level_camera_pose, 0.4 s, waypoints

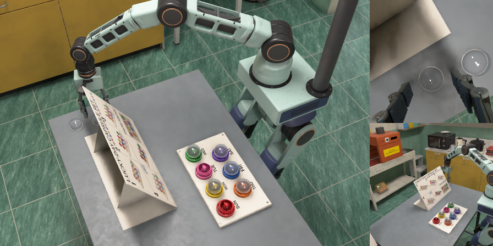R -341 1304 1104, 3 99 -13, -99 1 -17, 68. Base. Camera 2160, 0 78 62, 100 0 0
R415826526503599487401501483068 B500500500

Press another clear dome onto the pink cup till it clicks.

R415832526503599487401501483068
